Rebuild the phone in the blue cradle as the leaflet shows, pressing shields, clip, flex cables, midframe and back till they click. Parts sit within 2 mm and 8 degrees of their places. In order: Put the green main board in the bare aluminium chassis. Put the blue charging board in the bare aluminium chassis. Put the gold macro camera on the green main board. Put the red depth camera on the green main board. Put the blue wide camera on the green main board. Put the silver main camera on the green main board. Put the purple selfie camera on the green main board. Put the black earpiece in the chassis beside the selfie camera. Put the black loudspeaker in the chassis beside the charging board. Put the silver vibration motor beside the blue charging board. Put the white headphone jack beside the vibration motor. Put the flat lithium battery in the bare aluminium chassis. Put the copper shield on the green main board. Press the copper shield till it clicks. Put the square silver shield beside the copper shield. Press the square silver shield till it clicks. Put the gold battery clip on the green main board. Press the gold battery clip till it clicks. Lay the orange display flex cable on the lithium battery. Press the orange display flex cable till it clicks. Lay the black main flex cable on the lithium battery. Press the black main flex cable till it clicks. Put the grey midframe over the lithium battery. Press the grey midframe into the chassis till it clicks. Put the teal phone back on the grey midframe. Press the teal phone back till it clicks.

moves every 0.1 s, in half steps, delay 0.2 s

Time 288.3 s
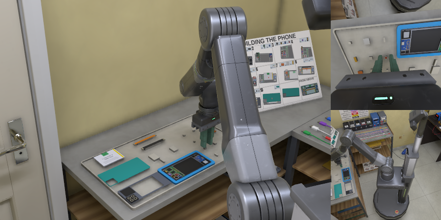C529 R543713567500600500424500435019e541586504

R501506498
R501512498
R499512497
R498506499
hold
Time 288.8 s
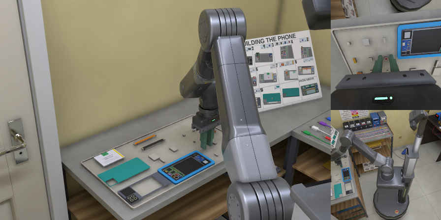C529 R543715567500600500424500435019e540587505

R501500498
R501500498500500500489
hold
hold
hold
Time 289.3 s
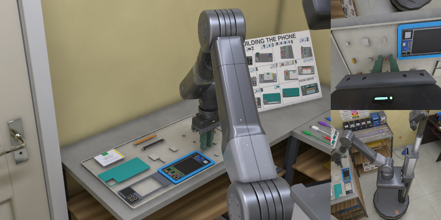C529 R543716567500600500424500435019e540588506

hold
hold
R501492498
R499486497
R495482492
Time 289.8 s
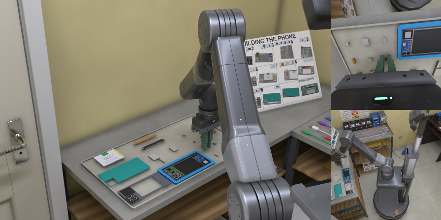C529 R543715567500600500424500435009e540587506

R488480482
R477484470
R468488460
R462498455
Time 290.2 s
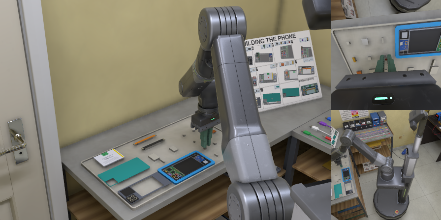C529 R541712565500600500424500436009e539584502

R463506456
R474514467
R485516479
R494512489
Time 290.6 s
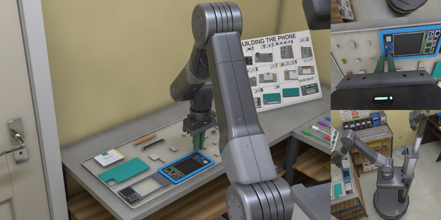C529 R534712556500600500424500435009e535581498

hold
R501498498
hold
hold
